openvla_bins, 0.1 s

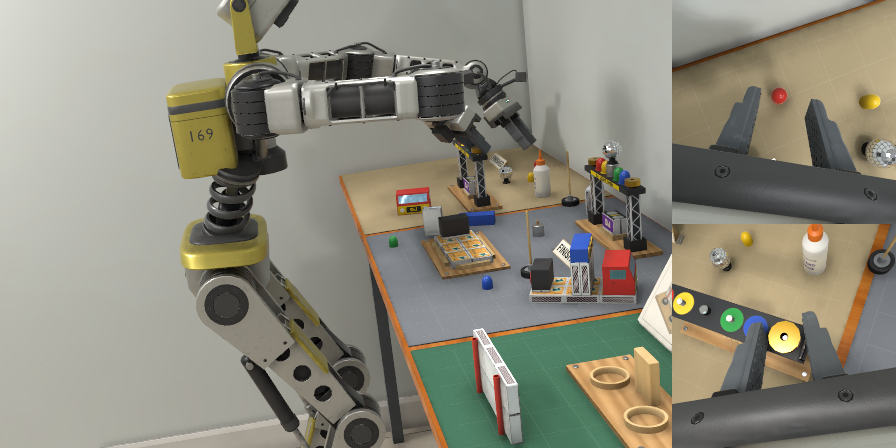R 297 -164 1810, 65 51 56, 57 16 -81, 32. L 463 -199 2083, 62 79 -5, -47 31 -83, 40. Base. Camera 542, -14 -95 -29

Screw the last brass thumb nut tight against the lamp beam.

128 127 128 124 129 134 92 128 128 128 128 128 128 92 128 128 128
